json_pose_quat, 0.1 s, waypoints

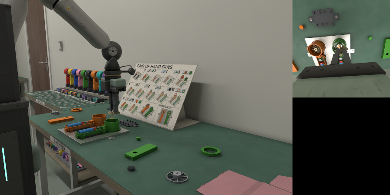R -70 -404 100, 0 0 -100, -100 0 0, 12. Base. Camera -834 82 304, 75 -64 -18, -65 -76 -1
{"arm": {"position": [-0.070, -0.404, 0.100], "rotation": [0.002, 0.706, -0.708, 0.001], "gripper": 0.012}, "base": [0.000, 0.000, 0.000]}

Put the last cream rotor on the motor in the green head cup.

{"arm": {"position": [-0.061, -0.397, 0.085], "rotation": [0.000, 0.711, -0.703, 0.000], "gripper": 0.000}, "base": [-0.001, 0.000, 0.000]}
